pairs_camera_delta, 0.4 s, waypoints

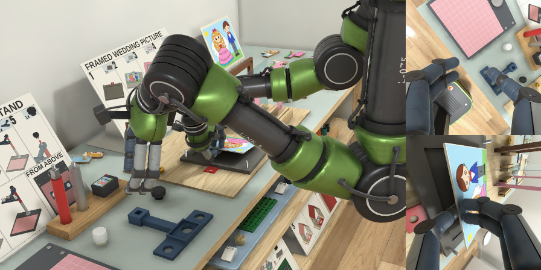R 44 19 1368, 42 20 89, 21 -97 12, 0, tips 0 -20 147, 12 -8 133, -12 -8 133. L -114 65 831, -26 84 48, -32 -54 78, 42, tips 0 30 146, 12 -29 147, -12 -29 147. Base. Camera 684, -8 -90 -44

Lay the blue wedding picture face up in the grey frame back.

R: position x=+0 y=+0 z=+1 thumb thumb_x=+0 thumb_y=+18 thumb_z=-6 index index_x=+0 index_y=-10 index_z=-7 middle middle_x=+0 middle_y=-10 middle_z=-7 | L: position x=+0 y=+0 z=+0 rotation rx=+0.0 ry=+0.0 rz=+0.1 grip=+1 thumb thumb_x=+0 thumb_y=+1 thumb_z=+0 index index_x=+0 index_y=-1 index_z=+0 middle middle_x=+0 middle_y=-1 middle_z=+0 | base forward=+0 left=+0 turn_left=+0.0
